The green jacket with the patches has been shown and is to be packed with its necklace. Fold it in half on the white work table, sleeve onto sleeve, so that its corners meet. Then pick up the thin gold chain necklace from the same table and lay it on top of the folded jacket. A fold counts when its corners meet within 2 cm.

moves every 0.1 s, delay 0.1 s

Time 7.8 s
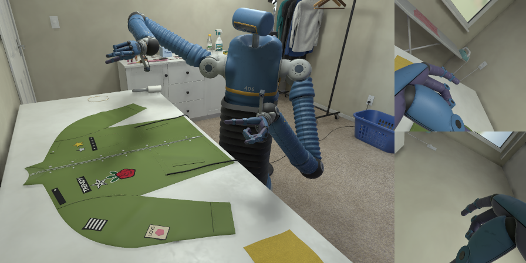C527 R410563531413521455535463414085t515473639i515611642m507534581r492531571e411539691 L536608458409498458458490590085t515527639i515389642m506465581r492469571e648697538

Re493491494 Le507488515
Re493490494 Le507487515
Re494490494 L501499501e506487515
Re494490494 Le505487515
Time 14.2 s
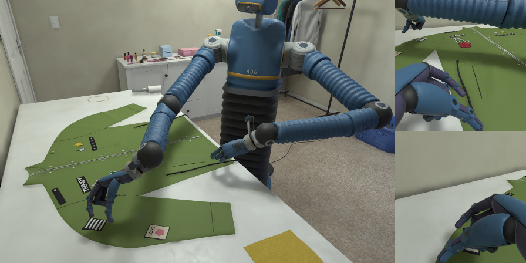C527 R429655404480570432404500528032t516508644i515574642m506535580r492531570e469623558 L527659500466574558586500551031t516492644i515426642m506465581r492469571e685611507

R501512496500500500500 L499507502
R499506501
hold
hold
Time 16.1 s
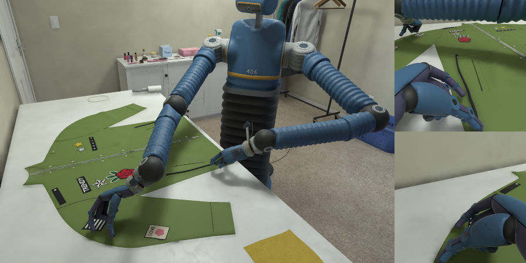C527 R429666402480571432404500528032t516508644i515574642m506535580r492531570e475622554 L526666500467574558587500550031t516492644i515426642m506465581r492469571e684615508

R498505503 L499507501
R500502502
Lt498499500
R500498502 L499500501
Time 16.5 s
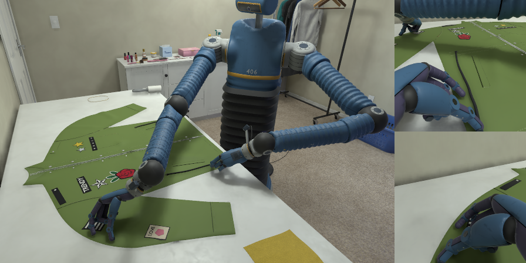C527 R429669402480571432404500529032t516508644i515574642m506535580r492531570e477622554 L526668500467574558587500550031t516492644i515426642m506465581r492469571e683617509

hold
Lt497499500
L500499502
hold
L500500502t496498500
hold
L499501501
hold
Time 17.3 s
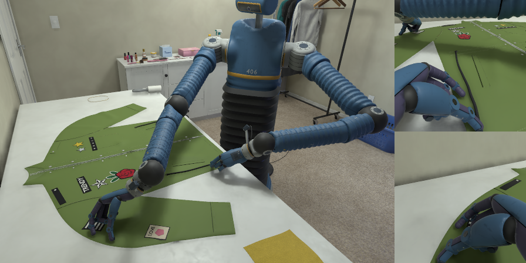C527 R429669402480571433404500529032t516508644i515574642m506535580r492531570e477622553 L526669500467574558586499550031t516492644i515426642m506465581r492469571e683617509

hold
L500500502t495498500
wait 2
Lt495498500
Lt498496500i500503500
Lt499495500i500504500
Li500504500
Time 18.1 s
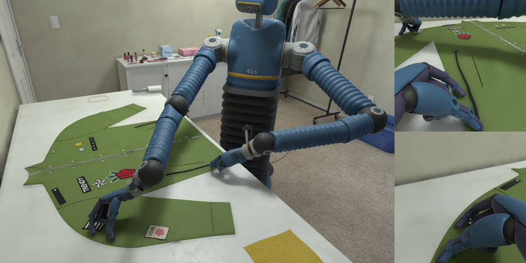C527 R429669402480571433404500529032t516508644i515574642m506535580r492531570e477622553 L526669500467574558586499550030t516492644i515427642m506465581r492469571e683617509

Lt498495500i500504500
Lt498495500i500504500
Lt498495500i500504500
Lt498495500i500504500
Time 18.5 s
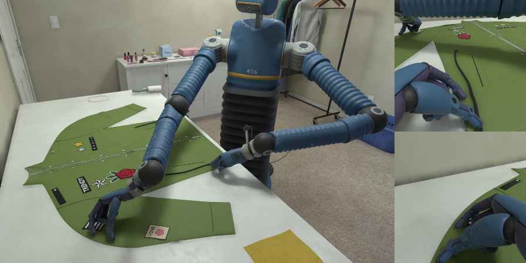C527 R429669402480571433404500529032t516508644i515574642m506535580r492531570e477622553 L526669500467574558587499550024t517488644i515433642m506465581r492469571e683617509

Lt497495500i500504500
Lt497495500i500504500
Lt497495500i500504500
Lt497495500i500505500
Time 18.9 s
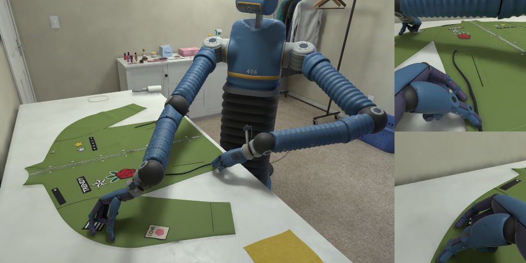C527 R429669402480571433404500529032t516508644i515574642m506535580r492531570e477622553 L526669500467574558587499550018t518485644i515437642m506465581r492469571e683617509

Lt497495500i500505500
Lt497495500i500505500
Lt497495500i500505500
Lt497495500i500505500
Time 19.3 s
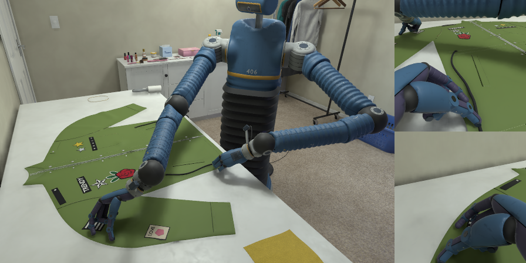C527 R429669402480571433404500529032t516508644i515574642m506535580r492531570e477622553 L526669500467574558587499550014t518483645i515443642m506465581r492469571e683617509

Lt497495500i500505500
Lt497495500i500505500
L499500501t497495500i499505500
Lt497495500i499506500
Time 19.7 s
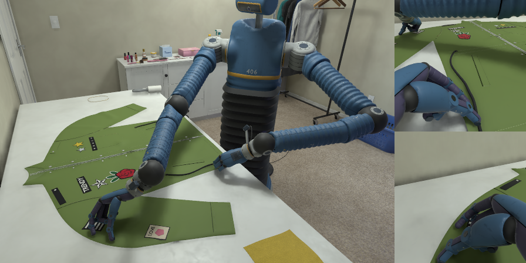C527 R429669402480571433404500529032t516508644i515574642m506535580r492531570e477622553 L526669500467574558587499550009t518481645i515449643m506465581r492469571e683617509

Lt497495500i500506500
Lt497495500i501506500
Lt497495500i501504500
Lt497495500
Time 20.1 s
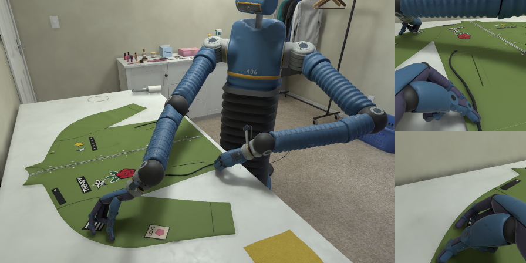C527 R429669402480571433404500529032t516508644i515574642m506535580r492531570e477622553 L526669500467574558587499550003t518479645i515456643m506465581r492469571e683617509

Li500502499
Lt497495500
hold
L499501502t497495500
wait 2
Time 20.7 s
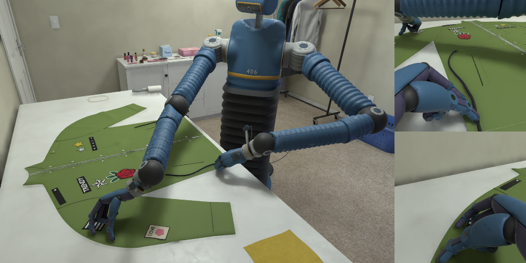C527 R429669402480571433404500529032t516508644i515574642m506535580r492531570e477622553 L526669500467574558587499550000t518477645i516459642m506465581r492469571e683617509

Lt497495500
hold
Lt497500500
Lt498489500i502510495m500500498r500500498
Lt497498500i500501500m500501500r500500499
Lt497495499i499498501
Lr500500501
Lt497495500
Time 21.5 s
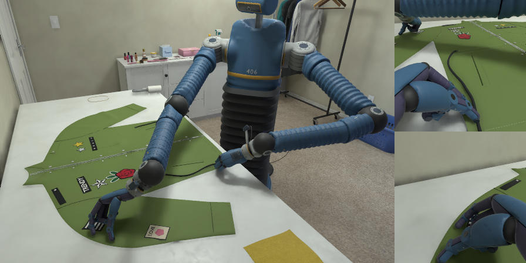C527 R429669402480571433404500529032t516508644i515574642m506535580r492531570e477622553 L526669500467574558587499550000t518476645i516460642m506465580r492469570e683617509

R500499502 Lt497495499
R500501502
R500503502t499501500
R500504503 L500500501t496495500
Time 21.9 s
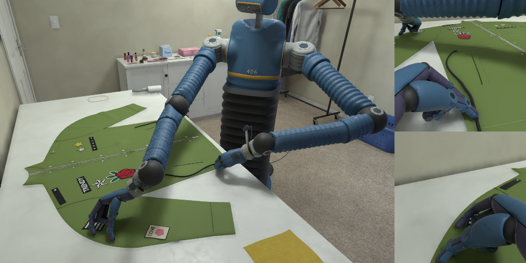C527 R429669402480571432404500529032t516508644i515574642m506535580r492531570e477622553 L526669500467574558587499550000t518472644i515459642m506466581r492469571e683617509

R500506503
R499506502t497501500
R499506502500500500500t496502500 Li500501500
R500505502
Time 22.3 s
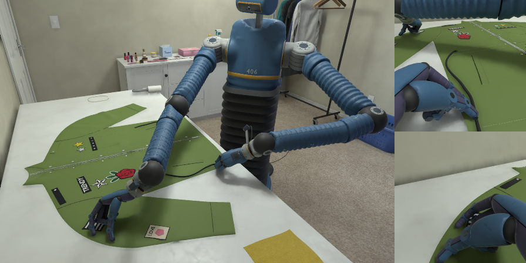C527 R429670402480570432404500529032t517508644i516574642m506535580r492531570e477622553 L526669500467574558587500550000t518472644i515458643m506466581r492469571e683617509

Rt495502500 Lt497495499
Rt495502500
R499504502 Lt497488500i502512494m500500499r500500499
Rt494502500 L499500501t499470496i506527483m501500496r500500496
Rt496503500i499498500 Lt501453489i509538471
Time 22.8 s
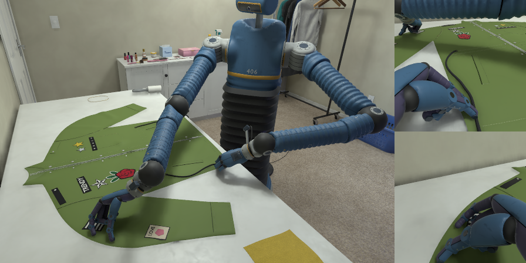C527 R429670402480570432404501529031t517508644i516574642m506535580r492531570e477622554 L526669500467574558587500550000t518470644i516460642m506465580r492469570e683617509

Rt498505500i500496500 Lt501451488i509538470m500500496r500500496
R500504502 Lt501452488m500500496r500499496
Rt498505500i500496500 Lt500453488m500500496
Rt497505500i499496500 Lt500453488m500500496r500499497
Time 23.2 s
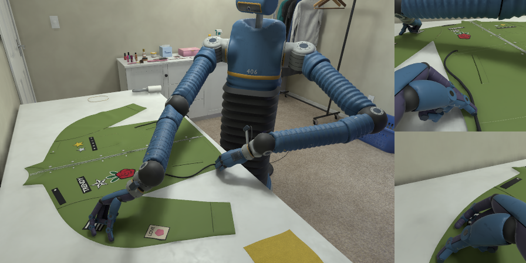C527 R429670402480570432404501529028t518510644i516572642m506535580r492531570e477622554 L526669500467574558587500550000t520466644i515459642m507465576r491468564e683617509

Rt497505500 Lm500500496r500499497
Rt497505500i499495500 Lm500500496r500499497
Rt497505500 Lm500500496r500499497
Rt497505500i499495500 Li510541469m500500496r500499498
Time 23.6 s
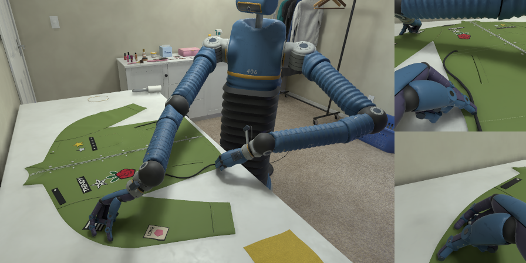C527 R429670402480570432404500529025t518513644i516571643m506535580r492531570e477622553 L526669500467574558587500550000t520464645i515457643m507464573r491467560e683617509

Rt497505500i499494500 Lt500455487m500500496r499498498
R500504502t497505500
Rt497505500i500493499 Lm500499496
R500504502t497505500
Ri499493499 Lm500499497
Rt497505500
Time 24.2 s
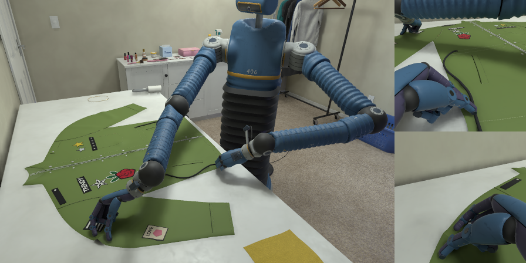C527 R429670402480570432404500529020t518516644i516567643m506535580r492531570e477622553 L526669500467574558587500550000t520464644i515457643m507463568r490464558e683617509

Ri499494500 Lm500500498
hold
Rt497505500i500493499
Rt498505500i500498499
hold
R500503502
Rt498505500i500499500
hold
R500504502
R499504502
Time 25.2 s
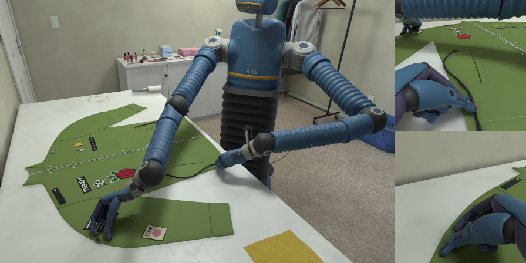C527 R429669402480570432404500529016t517519645i516566643m506535580r492531570e477623554 L526669500467574558587500550000t520464644i515457643m507463567r490464558e683617509

Rt497505500
hold
Rt498512500i501487496m500499499r500500499
Rt499531499i502472489m500500496r500500496
Rt501548493i505461479
Rt500547490i504468482m500500496r500500496
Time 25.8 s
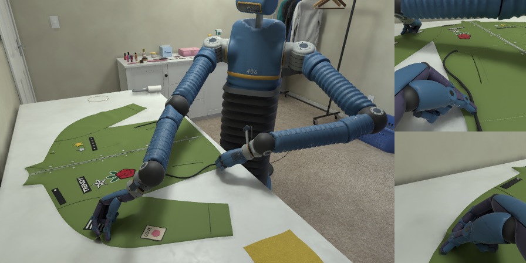C527 R429670402480570432404501529003t519527645i516553639m506535579r492531569e477622553 L526669500467574558587500550000t520464644i515457643m507463567r490464558e683617509

Rt500543489m500500496r500501496
Rt500543489i505470484m500500496
Rt500543489m500500496r500501497
Rt500544489i504469483m500500496r500501497
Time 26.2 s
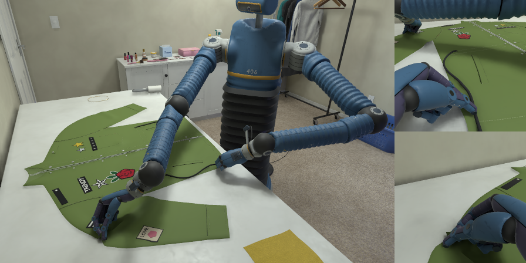C527 R429670402480570432404501529000t519533645i516550638m506536574r491532563e477622553 L526669500467574558587500550000t520464644i515457643m507463567r490464558e683617509

Ri505468482r500501497
Rt500545488m501500496r500501497
Rr500501498
Rm500501496r499502498
hold
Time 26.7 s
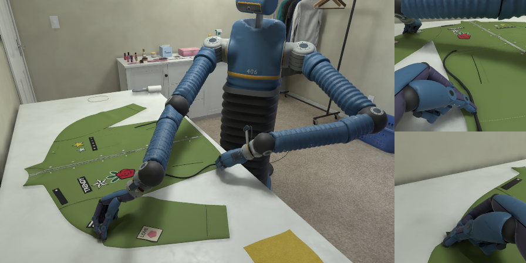C527 R429670402480570432404501529000t519534645i516550638m507536570r491534559e477622553 L526669500467574558587500550000t520464644i515457643m507463567r490464558e683617509

Rm500501496
Ri505467481
hold
hold
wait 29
